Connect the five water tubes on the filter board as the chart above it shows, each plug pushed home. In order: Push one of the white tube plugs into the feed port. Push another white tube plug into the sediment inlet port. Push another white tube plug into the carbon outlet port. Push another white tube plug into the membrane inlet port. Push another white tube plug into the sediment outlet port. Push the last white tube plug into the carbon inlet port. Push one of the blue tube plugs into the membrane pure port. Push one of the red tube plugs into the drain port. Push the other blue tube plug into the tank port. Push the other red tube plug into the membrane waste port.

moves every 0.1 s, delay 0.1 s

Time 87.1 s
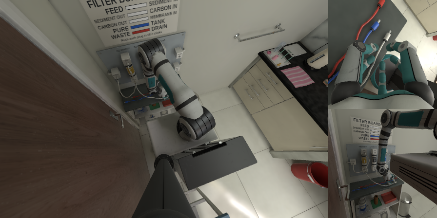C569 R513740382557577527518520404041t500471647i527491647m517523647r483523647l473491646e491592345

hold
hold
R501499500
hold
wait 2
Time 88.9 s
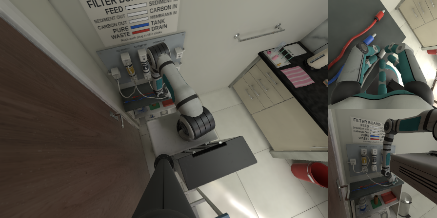C569 R529748387559571539535521409029t500477647i521493646m513518646r487518647l479493646e498603352

R501503500
hold
hold
R502501499t500502500i499500500m499499500r501498500l501500500
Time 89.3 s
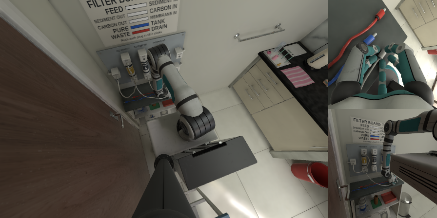C569 R529749388559571539535521409029t500477647i521493646m513518646r487518647l479493646e498604352

R502502499499500502500t500506500i495501500m497496500r503495500l504501500
R502502500t500509500i492502500m495493500r505493500l507502501
R502502500499500502500t500506500i490503500r503496500l509504501
R502502499499500502500t500506500i495502500r499501500l504502500
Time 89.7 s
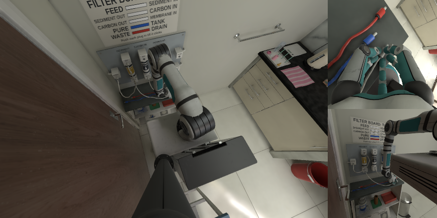C569 R529750388557573538535521409016t500485647i515495647m509513647r491514647l485493647e499603353

R502502499499500502500t500502499i499501499m499499499r500497499
Rt500507497i493503496m495493496r505491496l508504495
Ri493502496m495493496
hold
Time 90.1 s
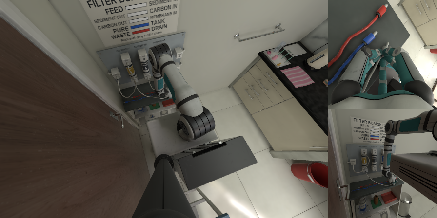C569 R529751387556574538534520408008t500489646i511497645m507509645r493512646l488494646e500603353

R501498500
R501489499r503493496
R501479497500499500500i495502497l506505496
R499478489499497500500
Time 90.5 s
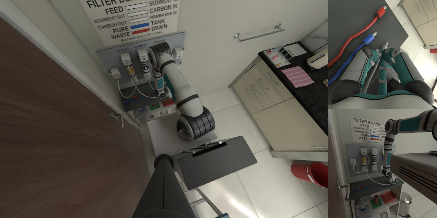C569 R529746387556574538535520409007t500489646i510496645m506508645r493511646l488494646e500599352

R498483480499495500500
R496488473499494499500t500499500i502499501m502502501r498500500l499502500
R496491469499493498500t500504497i495502497m497496497r503494496l506505496
R496494466499492498500
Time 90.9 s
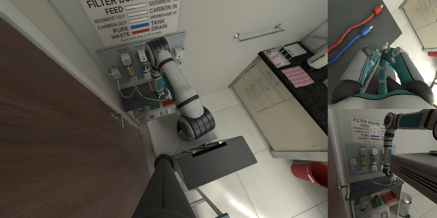C569 R527741376553574542543518412009t500488646i511496645m507509645r493512646l488494646e495593348

R495495463499492499500t500505498i494502497
R492494461499491499500r503493497
R488491460499490498500
R482486462499488498500
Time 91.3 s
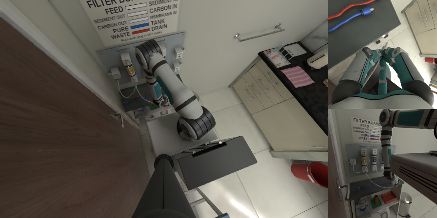C569 R524739362549573547554517417007t500489646i510497645m506509645r493512646l488494646e488592343

R476480466499487498500
R470475471499487498500
R466472477499487499500
R464470483499487499500
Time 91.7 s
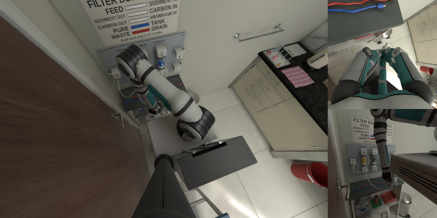C569 R513729349542572555569514429007t500490646i510497645m506509645r493512646l488494646e474585327

R463469487499488499500
R463467492500488499500
R464465497500488499500
R465463503500487498500
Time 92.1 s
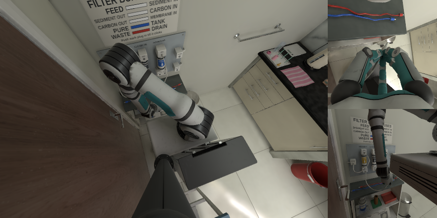C569 R496716344532572562582512444007t500489646i510497645m506509645r493512646l488494646e471571309

R468461507500487498500
R473460513500487499500
R477460519500487499500
R482461523500487499500
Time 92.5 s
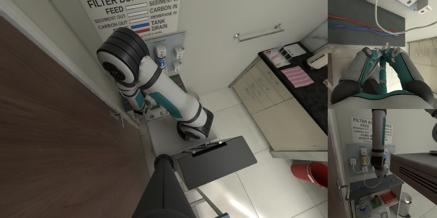C569 R482699348521572567591510461007t500489646i510497645m506509645r493512646l488494646e481555301

R486462526501487499500
R490464529501488499500
R493465531501489498500
R496467531501489499500
